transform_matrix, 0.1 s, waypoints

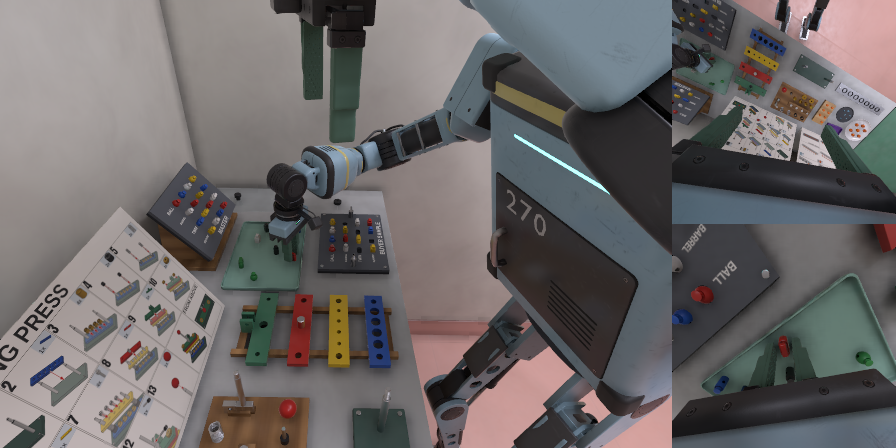R 432 -393 24, 0 0 -100, 63 78 0, 23. L 432 -13 523, 0 0 -100, 0 100 0, 110. Base. Camera 511 327 632, -21 -78 -58, -97 25 2
right matrix: -0.779 0.627 -0.001 0.432 0.627 0.779 0.000 -0.393 0.001 -0.001 -1.000 0.024; gripper: 0.023
left matrix: -1.000 -0.002 0.003 0.432 -0.002 1.000 -0.001 -0.013 -0.003 -0.001 -1.000 0.523; gripper: 0.110
base: 0.000 0.000 0.000

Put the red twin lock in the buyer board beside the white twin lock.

right matrix: -0.773 0.634 -0.001 0.432 0.634 0.773 0.000 -0.394 0.001 -0.001 -1.000 0.025; gripper: 0.000
left matrix: -1.000 -0.002 0.000 0.432 -0.002 1.000 0.000 -0.013 0.000 0.000 -1.000 0.523
base: 0.001 -0.001 0.000
